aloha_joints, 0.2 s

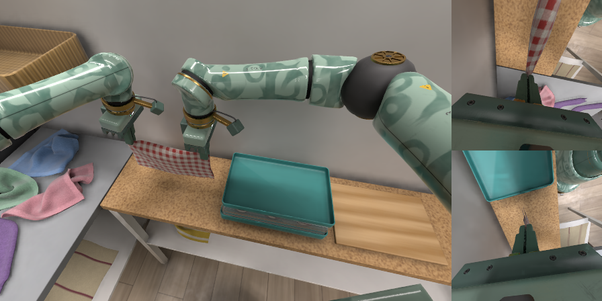R joints 91 10 -98 81 -122 97 -26, 482 -8 189, 1 1 -100, -93 37 -1, 2. L joints 82 27 -83 76 106 -113 -26, 564 193 190, 8 17 -98, -93 37 -2, 2. Torso joints 389. Base. Head -8 50. Camera 125 -11 622, 64 -9 -77, -15 -99 0
[1.435, 0.466, -1.456, 1.325, 1.849, -1.968, -0.451, 0.02, 1.582, 0.179, -1.705, 1.416, -2.137, 1.687, -0.459, 0.02, 0.389, 0.000, 0.000, 0.000, -0.146, 0.872]

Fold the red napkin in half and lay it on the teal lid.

[1.526, 0.442, -1.467, 1.347, 1.977, -2.067, -0.362, 0.03, 1.669, 0.237, -1.685, 1.491, -2.090, 1.754, -0.482, 0.04, 0.389, 0.000, 0.000, 0.000, -0.146, 0.872]
